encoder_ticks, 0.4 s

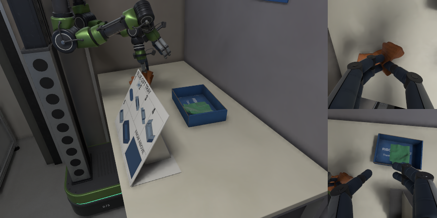R joints 15 -12 123 44 -99 66, 463 -224 296, 50 0 -87, 16 -98 9, 42, tips 0 -30 145, 12 29 147, -12 29 146. L joints -43 1 90 12 -78 112, 403 -29 147, 24 35 -91, -24 -88 -40, 0, tips 0 10 145, 12 -4 146, -12 -5 146. Torso joints 842. Base. Camera 156 -1223 625, 24 81 -53, 95 -30 -4
2214,1908,3450,2547,924,2802,42,0,-30,145,12,29,147,-12,29,146,1563,2063,3069,2186,1159,3322,0,0,10,145,12,-4,146,-12,-5,146,842,0,0,2048

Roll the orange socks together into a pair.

2214,1908,3450,2547,924,2802,43,0,-31,146,12,29,147,-12,30,147,1532,2149,2867,2242,1226,3263,0,0,-4,138,12,6,141,-12,6,141,842,0,0,2048
